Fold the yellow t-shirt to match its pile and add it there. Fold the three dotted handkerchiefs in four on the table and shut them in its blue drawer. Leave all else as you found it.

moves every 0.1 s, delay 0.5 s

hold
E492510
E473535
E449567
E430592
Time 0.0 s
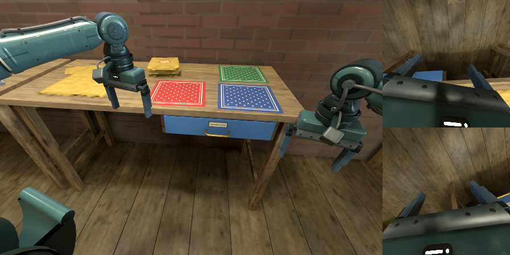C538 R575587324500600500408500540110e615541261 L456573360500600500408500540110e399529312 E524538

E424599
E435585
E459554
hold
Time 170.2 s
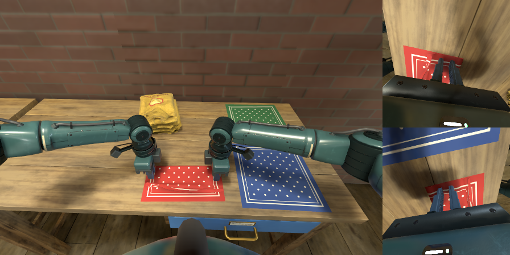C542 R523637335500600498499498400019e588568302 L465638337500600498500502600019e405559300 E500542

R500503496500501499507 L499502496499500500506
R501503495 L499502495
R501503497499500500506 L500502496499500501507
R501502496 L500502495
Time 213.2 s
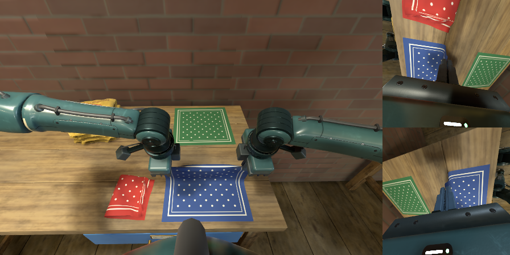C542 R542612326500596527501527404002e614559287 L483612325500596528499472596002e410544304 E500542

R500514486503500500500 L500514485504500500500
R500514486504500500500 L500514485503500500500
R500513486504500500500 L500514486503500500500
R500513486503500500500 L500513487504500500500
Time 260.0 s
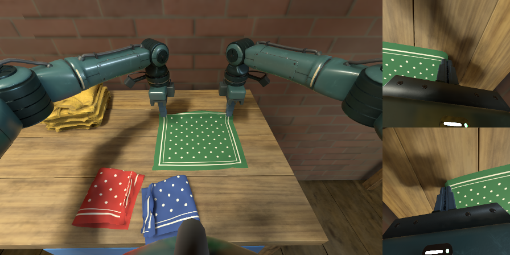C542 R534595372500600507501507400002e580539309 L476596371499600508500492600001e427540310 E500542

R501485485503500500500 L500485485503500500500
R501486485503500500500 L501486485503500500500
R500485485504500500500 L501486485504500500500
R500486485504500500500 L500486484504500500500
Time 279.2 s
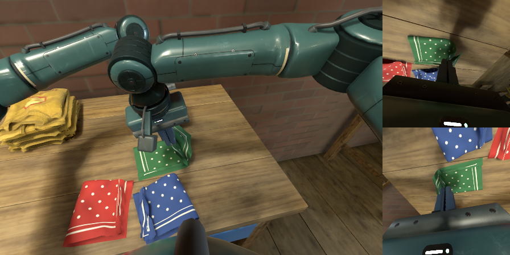C542 R487581323514596524405519476002e554524310 L480581343524596487594481528002e410542304 E500542

R487514497500500498500 L486515497500499498500
R487514496500499498500 L486514497501500497500
R487513496501499498500 L487513497501499497500
R488512497501500498500 L488513497
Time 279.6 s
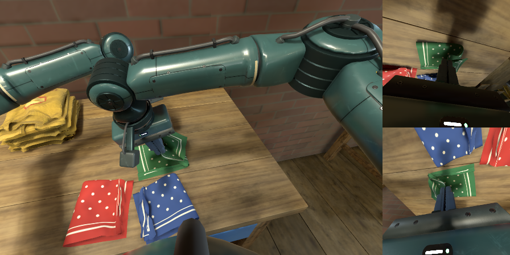C542 R480588321517595525406523476002e545526309 L473588341527596488593477529002e402545299 E500542

R489512497501500498500 L488513497500499498500
R490512497501499498500 L489512497501499497500
R490512497501499498500 L490512497
R491511498500499498500 L491511498500499498500
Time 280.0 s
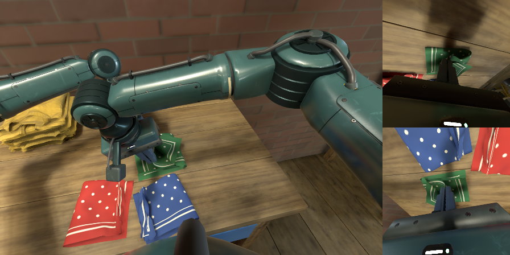C542 R474594319520595526407526475002e537529308 L467594339531595489592473529002e395549294 E500542

R495507499500500498500 L495507498
hold
hold
hold
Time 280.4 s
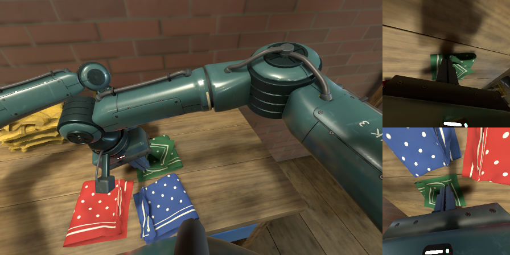C542 R469599318522594527408529475002e531533306 L462600338534594491591470530002e391552290 E500542

hold
R500500500500500500510 L500500500501500500510
R500500500500500500507 L500500500501500500507
L500500500500500500500
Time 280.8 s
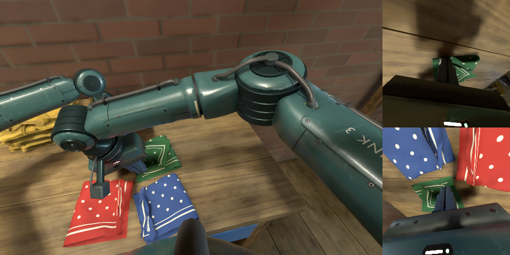C542 R468601317524593527408531475002e528534305 L461602337535593491590469531002e389553288 E500542

hold
hold
hold
hold
hold
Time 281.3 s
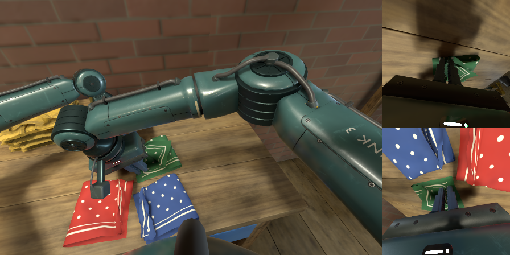C542 R468601317524593527408531475012e528534305 L461601337535593491590469531007e389553288 E500542

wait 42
R500500500500500500507 L500500500500500500507
hold
hold
hold
hold
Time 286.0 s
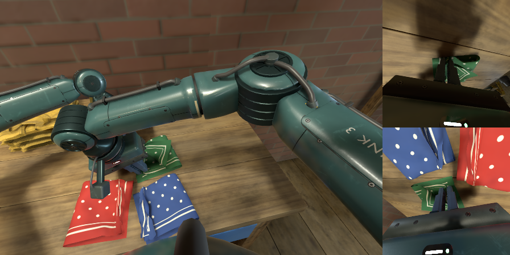C542 R468601317524593527408531475007e528534305 L461602337535593491590469531007e389553288 E500542

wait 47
L499500500
R498500499 L498500500
R495500498 L496500499
R492500497 L493500498
R490499497 L491500497
R492499498 L491500497
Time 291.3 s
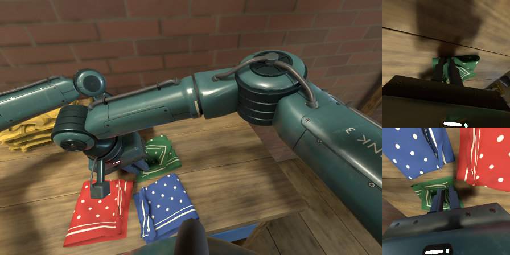C542 R468601317524593527408531475014e528534305 L461602337535593491590469531014e389553288 E500542

R494499498500500500503 L493499498500500500503
R497495499 L495496499
R499490500500500500505 L497491499500500500504
R500484500 L498486499
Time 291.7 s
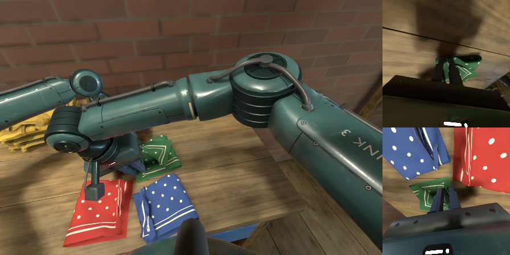C542 R465601316524593527408531475014e525534304 L458601337535593491590469531014e388553286 E500542

R500480500500500500503 L498482499500500500503
R500481500e502487499 L498480500e498489502
R500484501500499501500 L497480499
R501487501498498503500 L493481498500498502500
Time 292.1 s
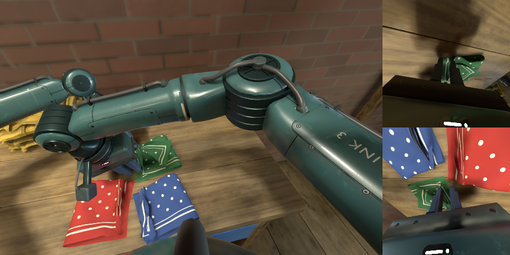C542 R463599316524593527408531475022e524534303 L456600336535593491590469531021e386552285 E500542

R503490501496497505500 L488482497500496503500
R506492502496496506500 L481483495500496503500
R507493503496495506503 L475483492500496503504
R509494504496495506500 L470483490500496503500
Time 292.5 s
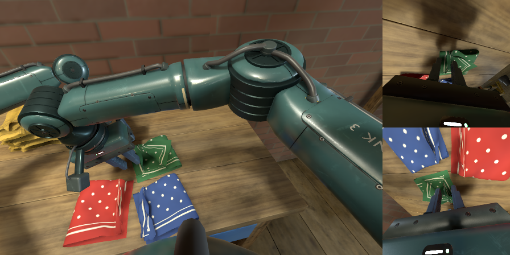C542 R463590316523593527408530474025e525529303 L454591335535593491590469531024e385548285 E500542

R511494505496496506500 L468483489500496503500
R512495505496496506500 L467484488500496503500
R512496505496495506500 L468485488500495503500
R512498506496496506500 L471486488500495503500
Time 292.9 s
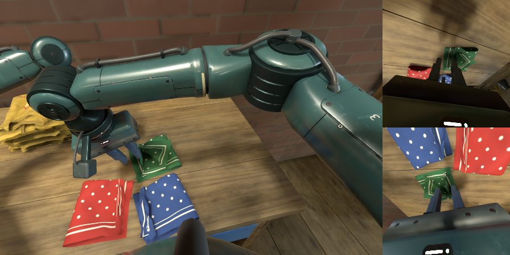C542 R465586317514596523408521467027e533527306 L446583333531595494589473536028e382545280 E500542

R511499506496496506503 L474487488500495503500
R510499507494494506500 L479488486500492504500
R510500508492492507500 L483489484500488505500
R510501510490491507500 L485489481500487505500
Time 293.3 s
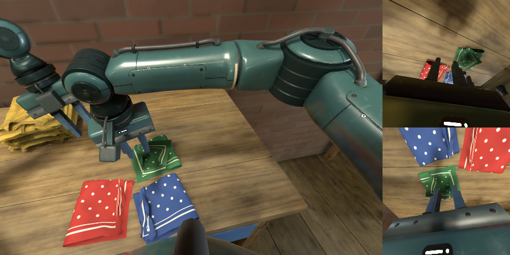C542 R471584319503598518409510460028e544528310 L432576328527596496588477542028e375542270 E500542

R510502512490491507500 L486489477500487505500
R509502513491492507500 L488490474500487505500
R510502514491492506500 L490492471500486505500
R510503516491491507500 L491492468501486505500
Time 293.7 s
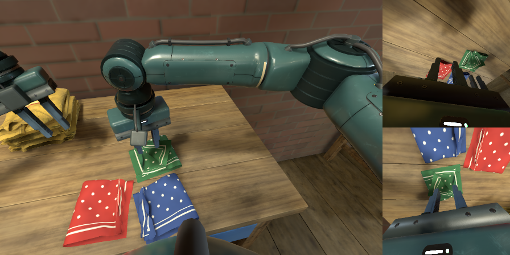C542 R475583322492599508413497451031e555532312 L422570321522598500582481553028e372541262 E500542

R509504518491491507500 L493492466500487505500
R509505519491492506500 L495493465500487505500
R509505517491492506500 L496494466500488504500
R505503510495495504500 L498497478500493502500
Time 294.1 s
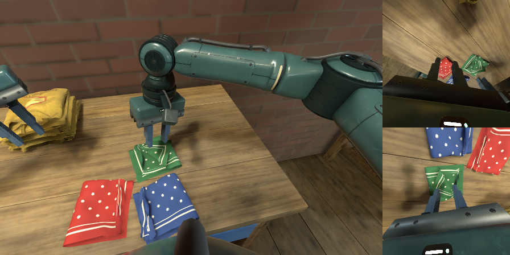C542 R480584328481598492421480442031e562539312 L417566310514599504571487570028e369540251 E500542

hold
R500500501 L500500500499500500500
hold
R500500500500500500503
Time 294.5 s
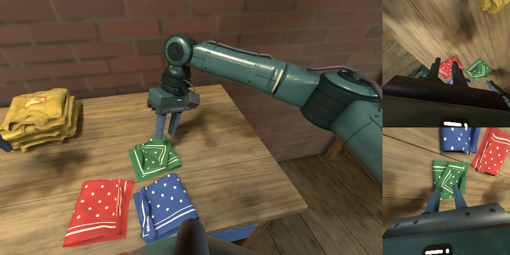C542 R484586337473593474433462436031e563545312 L414562293505600508555491583028e367540239 E500542

R500504500e501498500
R500509501500500500503
R500510501
R500510501500500500503
